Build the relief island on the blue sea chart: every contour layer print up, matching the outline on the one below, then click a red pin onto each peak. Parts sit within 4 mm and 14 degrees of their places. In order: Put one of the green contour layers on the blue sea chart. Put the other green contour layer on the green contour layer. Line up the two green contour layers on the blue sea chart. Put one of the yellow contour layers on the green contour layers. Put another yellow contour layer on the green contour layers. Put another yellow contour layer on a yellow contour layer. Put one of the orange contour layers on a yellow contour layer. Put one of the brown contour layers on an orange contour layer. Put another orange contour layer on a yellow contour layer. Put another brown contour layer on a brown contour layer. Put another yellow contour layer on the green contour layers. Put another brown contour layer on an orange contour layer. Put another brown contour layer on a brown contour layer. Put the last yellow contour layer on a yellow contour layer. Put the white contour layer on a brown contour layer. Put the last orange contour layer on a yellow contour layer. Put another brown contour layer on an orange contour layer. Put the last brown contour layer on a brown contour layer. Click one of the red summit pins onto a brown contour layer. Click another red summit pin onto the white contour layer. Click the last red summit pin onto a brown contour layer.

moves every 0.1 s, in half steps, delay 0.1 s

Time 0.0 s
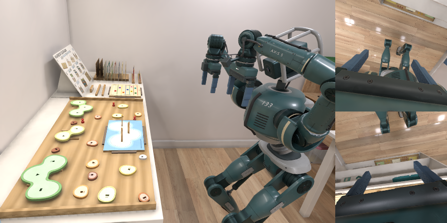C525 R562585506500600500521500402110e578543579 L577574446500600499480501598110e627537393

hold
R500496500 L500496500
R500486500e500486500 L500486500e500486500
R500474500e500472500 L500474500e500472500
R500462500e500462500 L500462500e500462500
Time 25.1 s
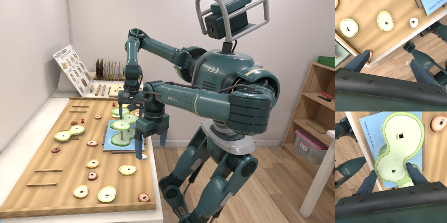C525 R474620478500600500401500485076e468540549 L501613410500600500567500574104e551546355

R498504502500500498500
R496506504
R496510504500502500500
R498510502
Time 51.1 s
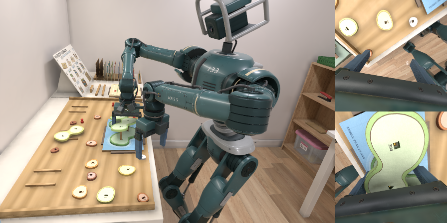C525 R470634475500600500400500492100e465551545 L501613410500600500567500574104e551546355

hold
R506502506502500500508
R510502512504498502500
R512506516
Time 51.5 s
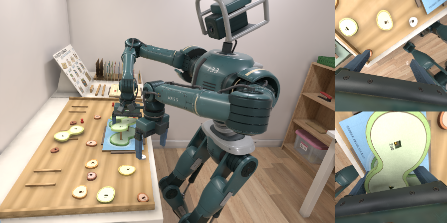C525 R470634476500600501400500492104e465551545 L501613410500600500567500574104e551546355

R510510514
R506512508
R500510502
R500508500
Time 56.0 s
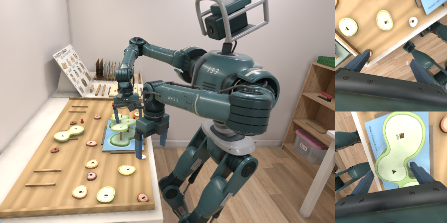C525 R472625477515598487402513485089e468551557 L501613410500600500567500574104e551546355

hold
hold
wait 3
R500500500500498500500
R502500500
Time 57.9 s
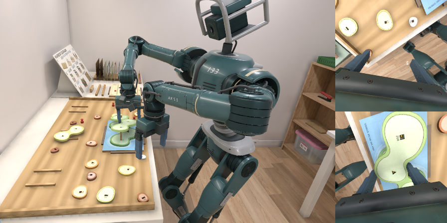C525 R472626477508599493401507485075e467549554 L501613410500600500567500574104e551546355

R500500498504498504500
R500500498504500504500
R500498500506500506500
R500498500506500506500
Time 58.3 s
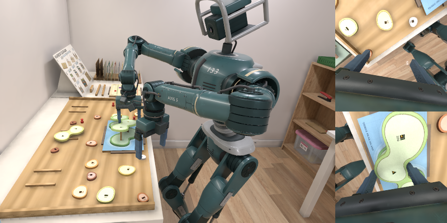C525 R472626477505600495401504485075e467549552 L501613410500600500567500574104e551546355

R500496500506500504500
R500496500506500504500
hold
hold
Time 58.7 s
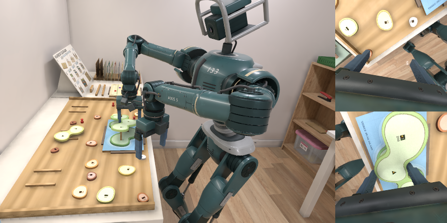C525 R472626477503600499401502485075e467548549 L501613410500600500567500574104e551546355

hold
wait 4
L479500528510508506460
R502496500 L455498557520516514460
L445500567524518515460
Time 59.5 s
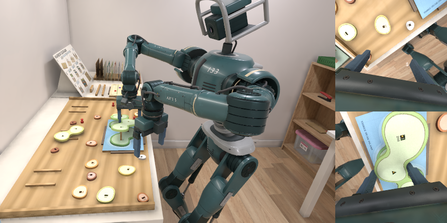C525 R472626477502600499401502485075e466547549 L498613414497600505570499571098e550547355

R500498500 L447500565524518515460e470518513
L451502563526518515460e474516513
L453504563526520515460
L455506561524520515460
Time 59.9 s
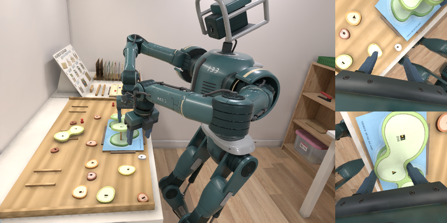C525 R472626477502600499401502485075e466547549 L487613428489596524579494561062e543550358

L455506557524518515460
L459506555526518515466
L461508555526518515500
L463508551524518517500
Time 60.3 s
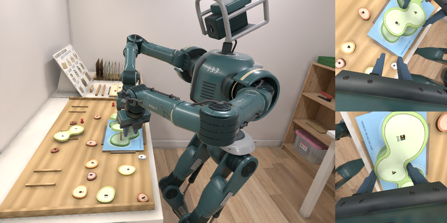C525 R472626477502600499401502485075e466547549 L478615441483588544588493547026e538558361

L465508549524518517500e486540512
L469506545524520515500e488540512
L473506541524520515500e488544514
L477504535526518515500
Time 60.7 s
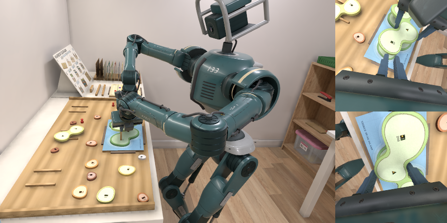C525 R472626477502600499401502485075e466547549 L470616451481577561594497533014e535567364

L483502528524516513500
L490502516514510510500
hold
hold
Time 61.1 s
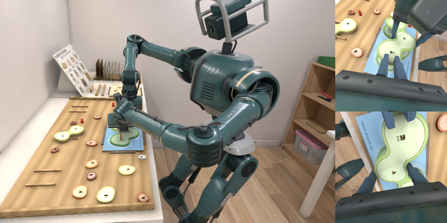C525 R472625477502600499401502485075e466547549 L467617456482566573597501524014e534576366

hold
hold
hold
L502500502
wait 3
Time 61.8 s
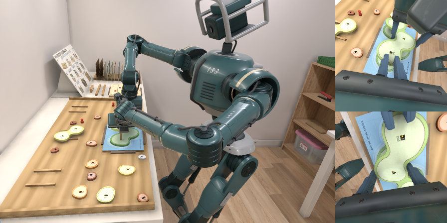C525 R472626477502600499401502485075e466547549 L467617456481566573597501524014e534576366

L500502500
L500506500
L500510500
L500510500
L502510500
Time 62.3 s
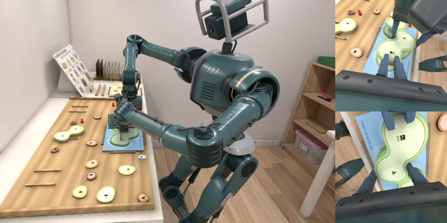C525 R472626477502600500401502485075e466547549 L467618456481566573597501524014e534577366

L500508500
L500506500
L500506500
hold
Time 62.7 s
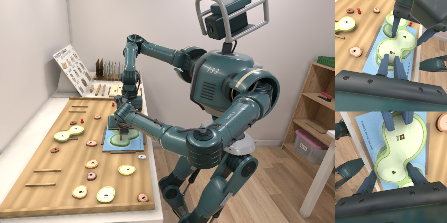C525 R472625477502600500401502485075e466547549 L467619456482566573597501524014e534578366

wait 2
L500502500
R500500500500500502500 L500504500
L500506500
R500500500498500504500
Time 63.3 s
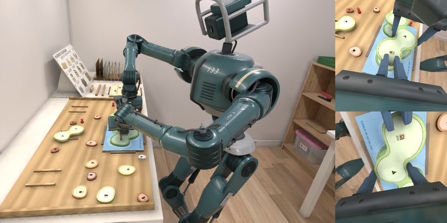C525 R472625477502600500401502485075e466547549 L468620456482566573597501524014e534578366

R500498500498500502500
L500500498
R500500500 L502490492
L504480480498500498540
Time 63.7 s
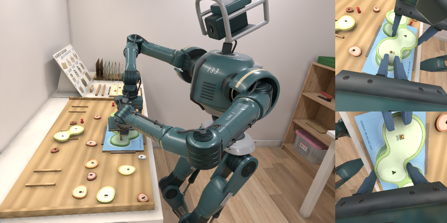C525 R472625477500600500401500485075e466547549 L468620456482566573597501524014e534578366

L511482460486500494540
L519494442472500493540e510450482
R500502500 L522502431466500491540e508442484
R500504500 L522506431464500491538e510450486
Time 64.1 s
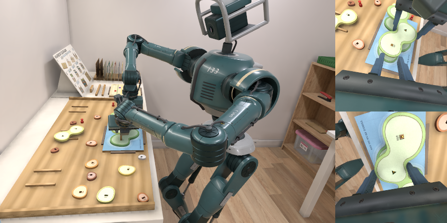C525 R472626477500600499401500485075e466547549 L470618448484574565597500524038e536572363

L523512433464500489500
R500502500 L521516438464500489500
L521520442462498491500
R500502500 L519520444462498491500
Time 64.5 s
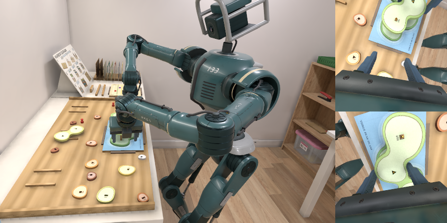C525 R472626477500600499401500485075e466547549 L475620434490589544597499524074e538564361

R500502500 L517522446464500489500
R500502500 L517522450464500489500
R500502500 L515520458464500491500e482472516
L511516466466498491500
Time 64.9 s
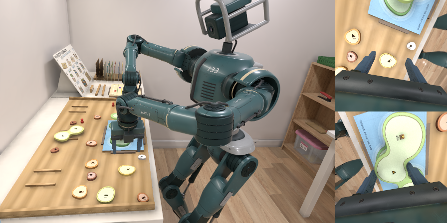C525 R472627477500600499401500485075e466547549 L478625422496598517597499525076e536559363

L506508480478498494500
L502502492
hold
hold
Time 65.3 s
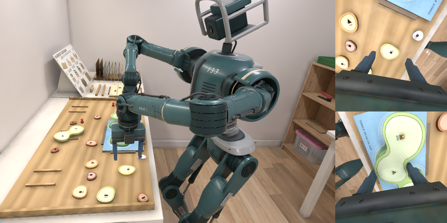C525 R472627477500600499401500485075e466548549 L480627417500600501597500526076e533555366

hold
hold
R500502500
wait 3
R500518500502500500500
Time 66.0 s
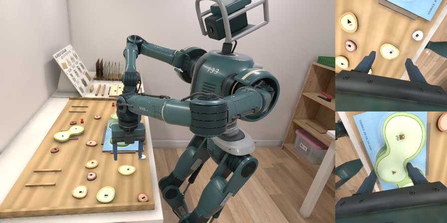C525 R472627477500600499401500485075e466548549 L480627417500600501597500526076e533555366

R500534500e494508486 L500500500498500500500
R500542500
R500538500
R500530502
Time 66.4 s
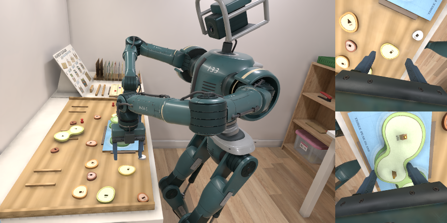C525 R472633477500600500401500485075e465549547 L480627417500600500597500526076e533554366

R500516500500500500516
hold
R500502500
hold
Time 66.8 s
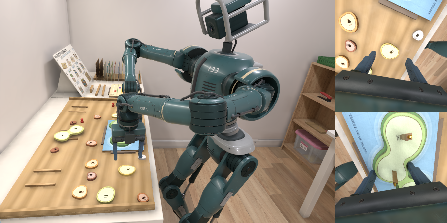C525 R473637477500600500401500485086e465552546 L480627417500600500597500526076e533555366

R500498500 L500504500
R498482500 L500520498500502500500
R496460500500502500470 L498538496
R484438498500508500500 L498548496
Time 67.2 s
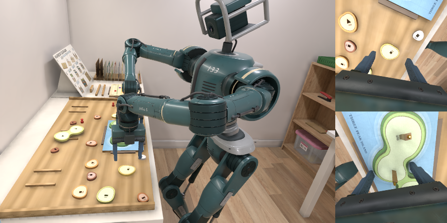C525 R472636477500600500401500485091e465551546 L480629417500600500597500526076e533555366

R464428495500514500500 L500544498
R434440491500524500500 L500528500
R408464488500534500500e500488488
R394490484500540500500e493500472
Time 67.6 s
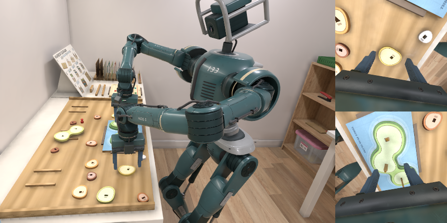C525 R464622476500600500400500495061e466546548 L480637417500600500597500525076e532560366

R388510484500542500500e489512462
R388522484500544500500e487520454
R386526485500544502500
R386526485500544502500
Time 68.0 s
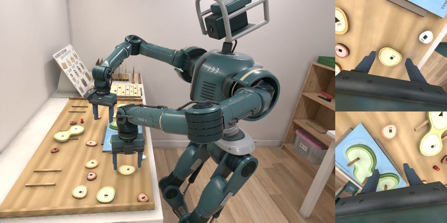C525 R441623473501600500404501526061e464548541 L480637417500600500597500525076e532560366

R390526484500542502500
R398524486500538502500
R410522488500534502500
R430522490500526502500
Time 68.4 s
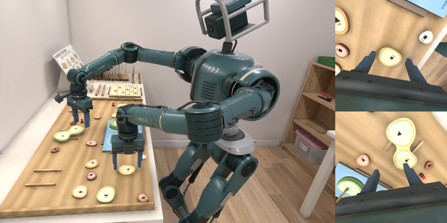C525 R417628469501600500416501554061e462555526 L480637417500600500597500525076e532560366

R454524493500518502500
R478516496
R492506498
hold
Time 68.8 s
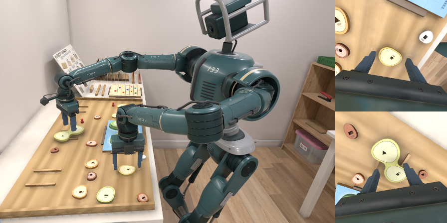C525 R407632468501600500425501566061e464562514 L480637417500600500597500525076e532560366

hold
R500522498 L498512498
R498540498 L498524498
R498540498 L498522498
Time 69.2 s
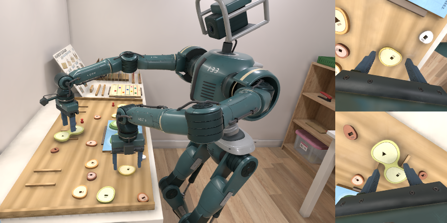C525 R406634468500600500425500566061e464563513 L480638416500600500597500525076e532561366

R498524500500500500469 L498512498500498500474
R500510500 L500506500
R500504500 L500502500500500500500
L500502500
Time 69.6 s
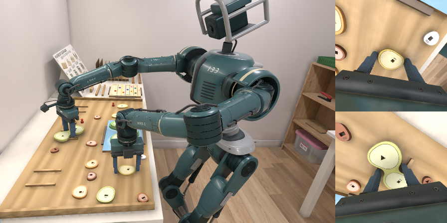C525 R406639467501600500425501566049e464567511 L479641416500600500597500526065e531563367

hold
hold
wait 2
R506490500500490500500
R516478500500478500500
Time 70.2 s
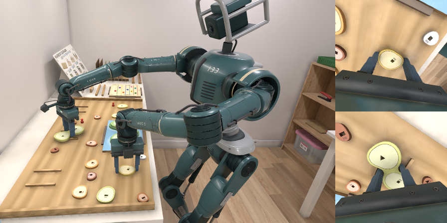C525 R406639467501600500425501566043e464567511 L479641416500600500597500526062e531563367

R528474501500458500500
R540480501500440500500
R548482501500426500500
R554482501500418498500
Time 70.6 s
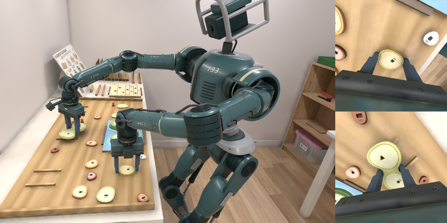C525 R412635467500600500409500541043e463562520 L479641416500600500597500526062e531563367

R556480499500414498500e499472538
R556480499500414498500
R556482501500414500500
R556482501500414500500
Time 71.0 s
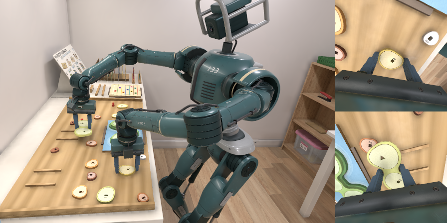C525 R424631468500600500402500479043e462556529 L479641416500600501597500526062e531563367

R556480501502414498500
R556480501502414498500
R556482499500414498500
R556482501500414500500e504482520
